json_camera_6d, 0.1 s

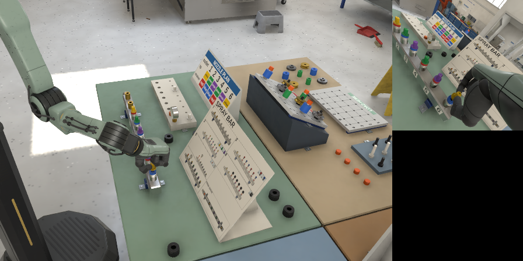R -143 127 1217, 2 76 65, 76 -43 48, 1, tips 22 41 128, 24 68 130, 8 54 76, -13 52 67. Base. Camera 977, 3 -79 -61
{"arm": {"position": [-0.143, 0.127, 1.217], "rotation": [-0.645, -0.490, 0.586, 0.764, -0.429, 0.482], "gripper": 0.001, "thumb": [0.022, 0.041, 0.128], "index": [0.024, 0.068, 0.130], "middle": [0.008, 0.054, 0.076], "ring": [-0.013, 0.052, 0.067]}, "base": [0.000, 0.000, 0.000]}

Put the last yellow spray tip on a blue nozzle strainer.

{"arm": {"position": [-0.144, 0.135, 1.224], "rotation": [-0.645, -0.489, 0.587, 0.764, -0.429, 0.482], "gripper": 0.000, "thumb": [0.023, 0.048, 0.125], "index": [0.026, 0.061, 0.127], "middle": [0.008, 0.053, 0.077], "ring": [-0.013, 0.052, 0.067]}, "base": [0.000, 0.000, 0.000]}
